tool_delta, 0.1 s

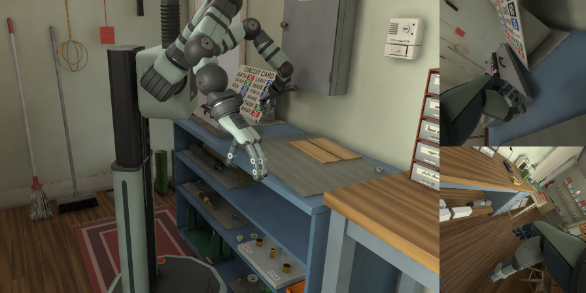R 60 318 767, 0 100 0, 69 0 -72, 81, tips 13 -10 103, 18 89 104, 3 90 105, -11 90 102. L 232 451 1751, 0 100 0, 60 0 -80, 20, tips 13 -22 104, 19 -56 105, 5 -53 105, -8 -36 47. Base. Camera 566, 0 33 94, 100 -1 0

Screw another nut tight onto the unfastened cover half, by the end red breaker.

R500500500500500500500 L488463504500500469485t500481494i499511497m501507497r500500500 B500500500
